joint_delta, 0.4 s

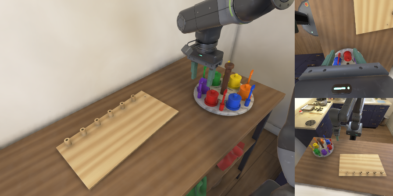R joints 9 27 87 0 66 72, 505 -139 223, 0 0 -100, 99 15 -1, 59. Torso joints 503. Base. Camera 99 313 631, 68 -36 -64, -52 -85 -7

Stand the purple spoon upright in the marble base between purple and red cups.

done
